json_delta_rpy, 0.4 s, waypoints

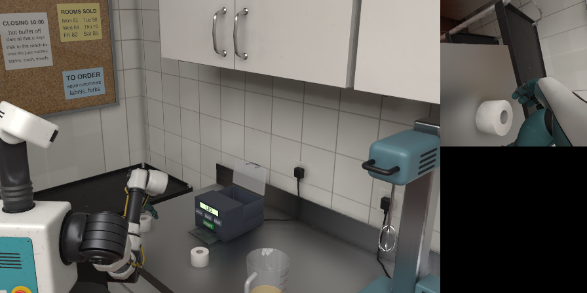R 634 -120 62, 45 -14 -88, 29 96 0, 81, tips 15 -1 124, 21 95 125, 4 95 125, -12 96 122, -27 93 108. Camera -867 -512 840, 95 7 -32, 7 -100 0

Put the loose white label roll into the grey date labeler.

{"arm": {"position": {"x": -51.7, "y": -52.7, "z": 29.1}, "rotation": {"roll": -0.2, "pitch": -0.3, "yaw": -16.1}, "thumb": {"thumb_x": 0.1, "thumb_y": -0.4, "thumb_z": 0.1}, "index": {"index_x": 0.0, "index_y": -0.3, "index_z": 0.0}, "middle": {"middle_x": 0.0, "middle_y": -0.3, "middle_z": 0.0}, "ring": {"ring_x": 0.0, "ring_y": -0.3, "ring_z": 0.0}, "little": {"little_x": -0.2, "little_y": 3.9, "little_z": -1.3}}}
